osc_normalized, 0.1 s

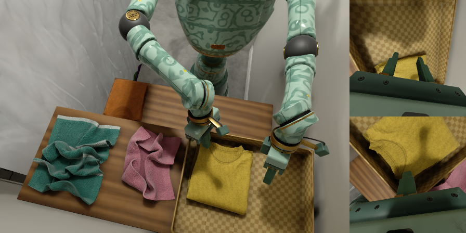R 619 -33 474, 35 22 -91, 82 -53 19, 0. L 697 149 514, 45 3 -89, 81 -43 39, 45. Base. Camera 825 -92 1202, -37 -7 -93, -11 99 -3

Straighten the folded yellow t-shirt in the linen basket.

[-0.012, -0.009, 0.078, -0.012, -0.005, 0.000, 0.73, 0.017, 0.016, 0.000, 0.046, -0.023, -0.057, 0.18, 0.000, 0.000, 0.000]
